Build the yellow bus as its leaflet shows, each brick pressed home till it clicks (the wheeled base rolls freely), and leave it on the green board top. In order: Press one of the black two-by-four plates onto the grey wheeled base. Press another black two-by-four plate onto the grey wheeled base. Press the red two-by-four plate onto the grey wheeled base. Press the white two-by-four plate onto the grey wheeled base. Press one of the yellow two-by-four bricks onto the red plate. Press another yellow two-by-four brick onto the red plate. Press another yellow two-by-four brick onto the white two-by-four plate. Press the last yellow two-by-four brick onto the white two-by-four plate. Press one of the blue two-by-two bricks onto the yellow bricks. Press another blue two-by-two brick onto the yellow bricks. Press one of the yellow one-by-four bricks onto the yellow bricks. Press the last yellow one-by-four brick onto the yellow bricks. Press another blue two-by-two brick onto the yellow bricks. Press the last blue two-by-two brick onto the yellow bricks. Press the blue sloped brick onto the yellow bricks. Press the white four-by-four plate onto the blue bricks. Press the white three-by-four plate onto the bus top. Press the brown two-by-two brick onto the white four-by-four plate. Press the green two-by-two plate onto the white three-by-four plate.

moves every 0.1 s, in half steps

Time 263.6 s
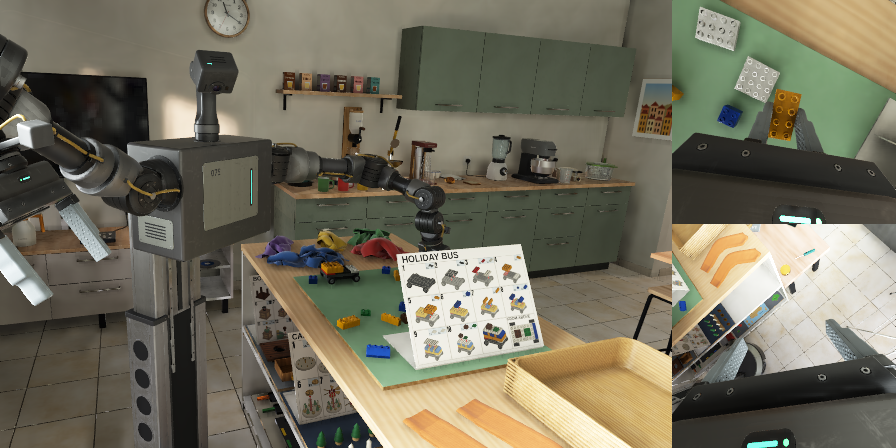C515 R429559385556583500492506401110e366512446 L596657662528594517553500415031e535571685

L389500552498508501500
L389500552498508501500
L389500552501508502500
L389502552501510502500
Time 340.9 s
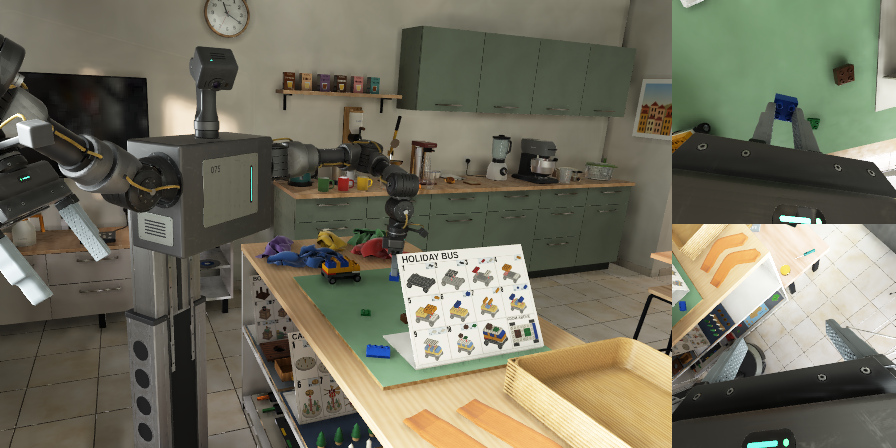C515 R429559385556583500492506401110e365511445 L557649641501600500481500402024e531560692

L423486579501478502500
L419494580500476500500
L417500581500476500500
L419500580501478502500
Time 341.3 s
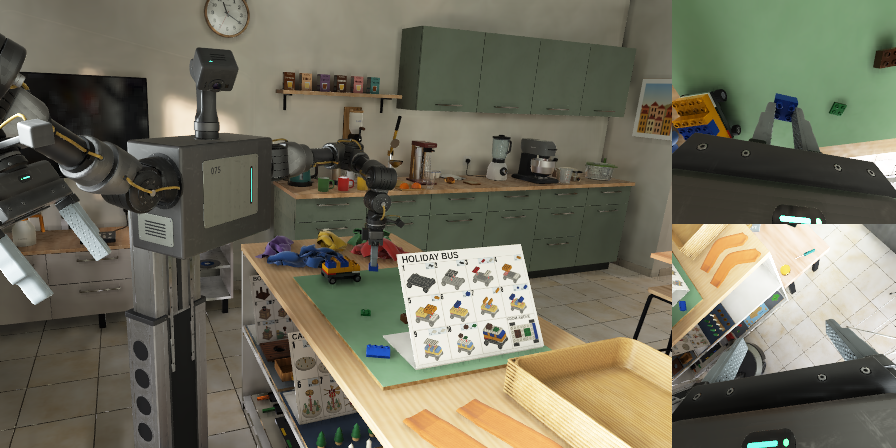C515 R429559385556583500492506401110e365512445 L538647659501600500499500400024e516561709

L419500580499478503500
L417502581499478503500
Re500498500 L417502581500478500500e386494560
Re500498500 L419500580500478500500e386474549
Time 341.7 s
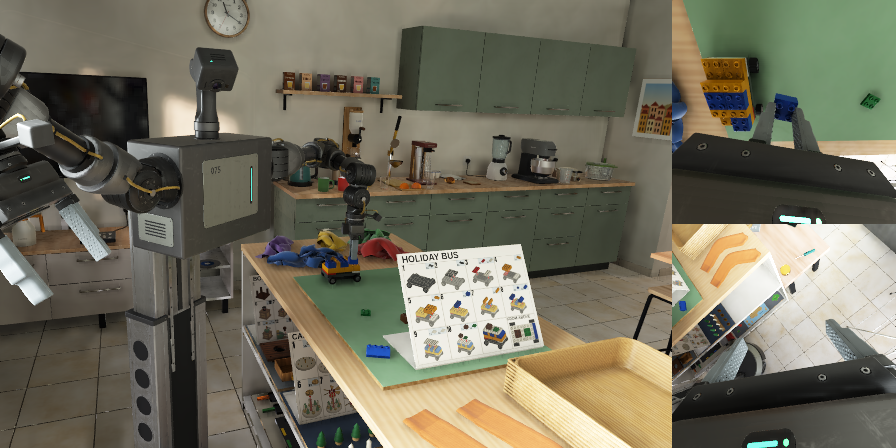C515 R429559385556583500492506401110e365511445 L524647673500600499513499401024e493562723

L419502580501476502500e385458541
L420506578500476500500e388446528
L431508568502480499500e400452521
L442508557500484500500
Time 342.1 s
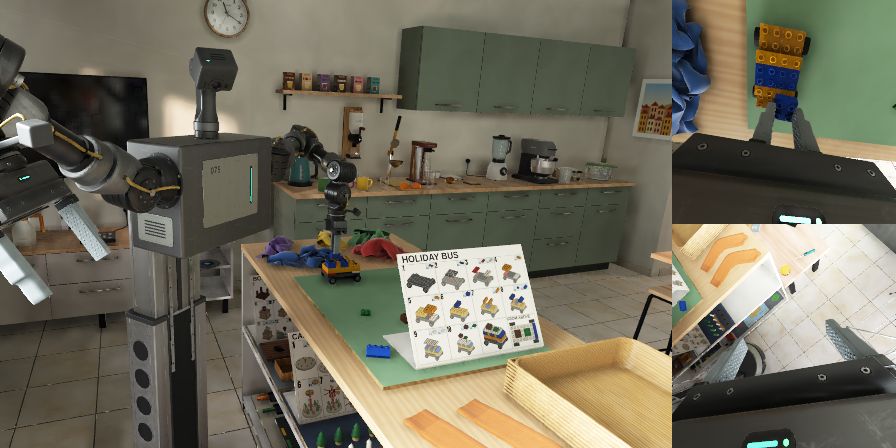C515 R429559385556583500492506401110e365511445 L506648690500600500530500405024e471553729

L457510542500488500500
L470510530500492500500
L486506517500496500500
hold
